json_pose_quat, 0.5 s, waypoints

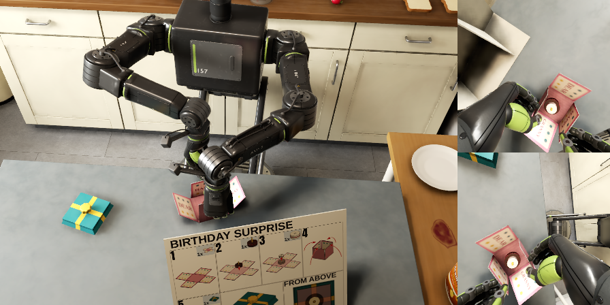R 463 39 930, 38 52 -77, -50 -59 -64, 11, tips 15 34 124, 21 60 125, 4 60 125, -12 61 122, -27 63 109. L 539 79 930, -64 -3 -77, -76 -9 64, 12, tips 15 -33 124, 22 -60 126, 4 -60 125, -12 -61 122, -28 -63 110. Base. Camera 1290 237 2030, -64 -10 -76, -17 99 1
{"right": {"position": [0.463, 0.039, 0.930], "rotation": [0.327, -0.886, 0.316, -0.096], "gripper": 0.011, "thumb": [0.015, 0.034, 0.124], "index": [0.021, 0.060, 0.125], "middle": [0.004, 0.060, 0.125], "ring": [-0.012, 0.061, 0.122], "little": [-0.027, 0.063, 0.109]}, "left": {"position": [0.539, 0.079, 0.930], "rotation": [0.242, 0.698, -0.629, -0.243], "gripper": 0.012, "thumb": [0.015, -0.033, 0.124], "index": [0.022, -0.060, 0.126], "middle": [0.004, -0.060, 0.125], "ring": [-0.012, -0.061, 0.122], "little": [-0.028, -0.063, 0.110]}, "base": [0.000, 0.000, 0.000]}

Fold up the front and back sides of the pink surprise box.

{"right": {"position": [0.467, 0.041, 0.930], "rotation": [0.331, -0.884, 0.315, -0.097], "gripper": 0.012, "index": [0.020, 0.061, 0.126]}, "left": {"position": [0.535, 0.076, 0.930], "rotation": [0.244, 0.697, -0.628, -0.246], "thumb": [0.015, -0.033, 0.125], "index": [0.021, -0.062, 0.126], "middle": [0.004, -0.061, 0.125]}}
